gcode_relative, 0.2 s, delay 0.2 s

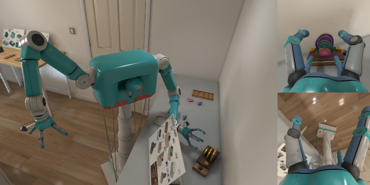R 201 -527 329, 0 2 -100, -86 50 1, 126, tips 0 -73 123, 96 0 109, 0 72 123, -95 0 110. L 492 317 135, 95 32 2, 23 -72 66, 95, tips 0 54 123, 55 0 123, 0 -54 123, -55 0 123. Base. Camera 985 -428 1058, -72 40 -57, 47 88 2

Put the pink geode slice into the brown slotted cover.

T2 G91 G1 X-21.5 Y0.1 Z21.9 A0.0 B0.0 C0.0 S95.4
